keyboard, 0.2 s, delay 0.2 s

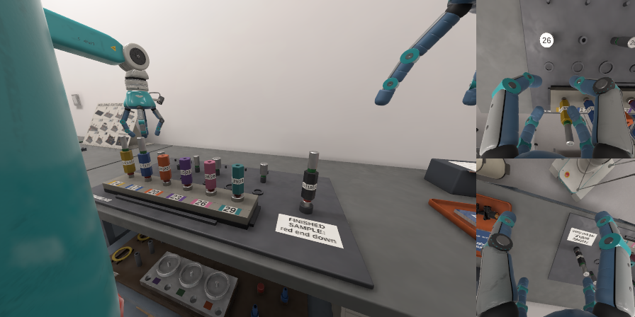R 231 -15 160, 0 100 0, -64 0 77, 126, tips 0 -73 123, 72 0 123, 0 72 123, -72 0 123. L -305 77 521, 0 100 -2, 90 0 44, 54, tips 0 34 123, 33 0 123, 0 -34 123, -33 0 123. Base. Head 50 18. Camera 1079, 0 30 95, 100 0 0

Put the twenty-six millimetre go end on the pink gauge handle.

L> d1 f21 w25
